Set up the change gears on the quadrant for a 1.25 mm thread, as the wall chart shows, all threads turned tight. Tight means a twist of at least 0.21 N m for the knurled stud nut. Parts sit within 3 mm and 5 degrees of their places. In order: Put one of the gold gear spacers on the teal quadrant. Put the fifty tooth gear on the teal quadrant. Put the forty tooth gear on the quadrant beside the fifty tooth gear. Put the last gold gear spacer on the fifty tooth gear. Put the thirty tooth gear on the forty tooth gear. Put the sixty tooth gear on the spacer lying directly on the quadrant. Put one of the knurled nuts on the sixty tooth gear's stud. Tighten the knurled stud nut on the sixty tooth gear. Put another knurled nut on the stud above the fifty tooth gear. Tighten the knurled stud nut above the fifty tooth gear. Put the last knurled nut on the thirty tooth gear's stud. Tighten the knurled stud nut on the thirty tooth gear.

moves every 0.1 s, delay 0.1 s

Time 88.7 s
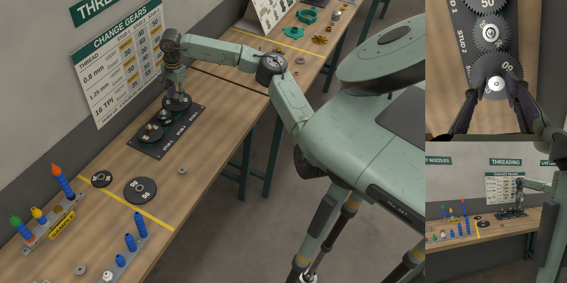C549 R459731508500600500415500552040e546685488

R500500500500444500500
R500500500500445500500
R500500500500445500500
R500500500500445500500
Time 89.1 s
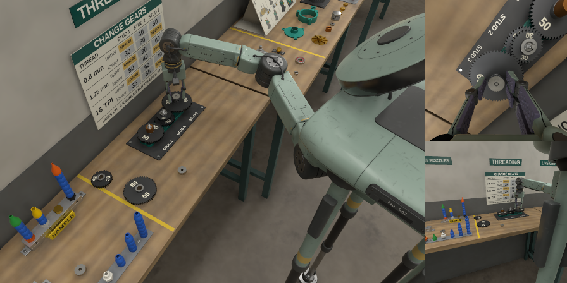C549 R459731508500600500408500461040e546685488

R500500500500449500480e500504500
R500500500500468500500
R500501500500491500500
R500500500501509500500
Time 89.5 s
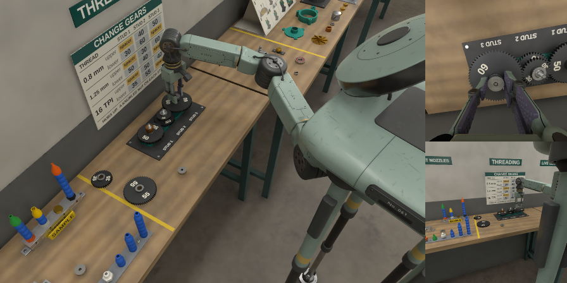C549 R459731508500600500436500423030e546686488

R499500500500522500500
R499500500500537500500
R499500500500547500500
R499500500500552500500
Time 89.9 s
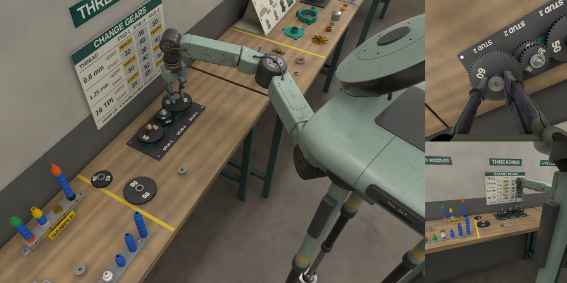C549 R459731508500600500411500454030e546686488

R499500500500554500500
R500500500500554500500e501501500
R500500500500554500500
R500500500500552500500
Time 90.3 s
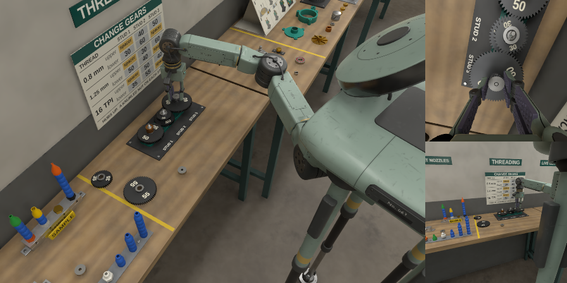C549 R459731508500600500409500542029e546685488

R500500500500553500500
R500500500501553500500
R500500500501554500500
R501500500500553500500
